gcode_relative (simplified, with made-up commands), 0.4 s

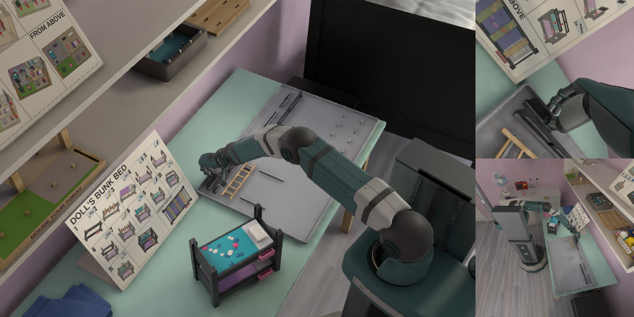R -23 -714 49, -25 -6 -97, 21 -98 0, 13, tips 15 33 124, 24 61 126, 6 61 125. Base. Camera 804 187 1508, -48 -45 -75, -68 73 -1

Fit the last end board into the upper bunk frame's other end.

G91 G1 X0.8 Y-2.0 Z-8.2 A0.0 B0.0 C0.0 S13.6
